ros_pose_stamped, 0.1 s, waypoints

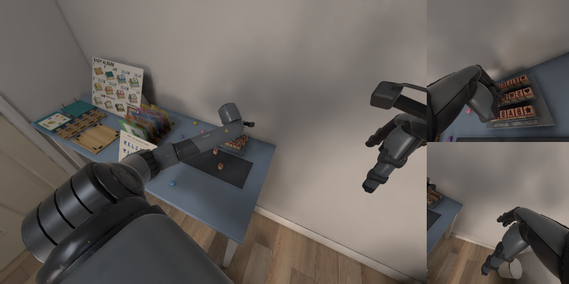R 440 -54 382, 0 0 -100, 100 0 0, 96, tips 17 -13 122, 29 106 123, 6 107 125, -18 107 121. L 626 373 61, -1 0 -100, -85 -53 1, 0, tips 23 -44 81, 23 -47 124, 6 -44 75, -13 -40 67. Camera 111 51 621, 53 46 -72, 65 -76 0
right_pose: {position: {x: 0.4403, y: -0.0536, z: 0.3823}, orientation: {x: -0.707, y: -0.707, z: 0.000, w: 0.000}}
right_gripper: {position: 0.0960}
right_thumb: {thumb_x: 0.0168, thumb_y: -0.0127, thumb_z: 0.1219}
right_index: {index_x: 0.0291, index_y: 0.1060, index_z: 0.1235}
right_middle: {middle_x: 0.0056, middle_y: 0.1070, middle_z: 0.1246}
right_ring: {ring_x: -0.0180, ring_y: 0.1068, ring_z: 0.1211}
left_pose: {position: {x: 0.6264, y: 0.3730, z: 0.0606}, orientation: {x: 0.874, y: -0.487, z: -0.005, w: 0.003}}
left_gripper: {position: 0.0000}
left_thumb: {thumb_x: 0.0234, thumb_y: -0.0435, thumb_z: 0.0808}
left_index: {index_x: 0.0235, index_y: -0.0474, index_z: 0.1239}
left_middle: {middle_x: 0.0056, middle_y: -0.0436, middle_z: 0.0750}
left_ring: {ring_x: -0.0131, ring_y: -0.0400, ring_z: 0.0672}

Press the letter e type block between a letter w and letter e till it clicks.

right_pose: {position: {x: 0.4405, y: -0.0525, z: 0.3823}, orientation: {x: -0.707, y: -0.707, z: 0.000, w: 0.000}}
left_pose: {position: {x: 0.6244, y: 0.3740, z: 0.0437}, orientation: {x: 0.874, y: -0.487, z: -0.005, w: 0.004}}
left_thumb: {thumb_x: 0.0244, thumb_y: -0.0436, thumb_z: 0.0800}
left_index: {index_x: 0.0236, index_y: -0.0478, index_z: 0.1240}
left_middle: {middle_x: 0.0056, middle_y: -0.0440, middle_z: 0.0758}
left_ring: {ring_x: -0.0130, ring_y: -0.0400, ring_z: 0.0671}
